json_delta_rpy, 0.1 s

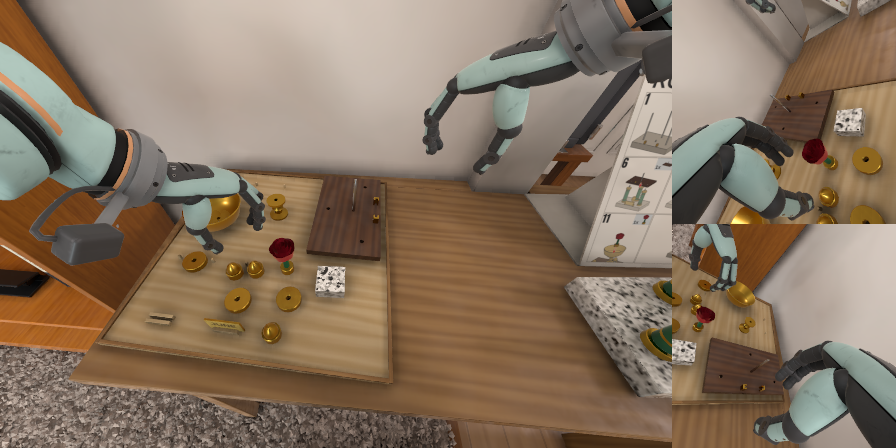R 563 -131 220, 1 0 -100, 72 69 1, 42, tips 13 12 105, 20 66 105, 6 66 105. L 523 130 129, 0 -2 -100, -75 66 -1, 41, tips 12 -12 105, 20 -66 106, 5 -66 105. Base. Head 0 21. Camera 319 5 369, 67 0 -74, 0 -100 0

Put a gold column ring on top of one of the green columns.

{"base": {"forward": 0.7, "left": 10.4, "turn_left": 1.2}}
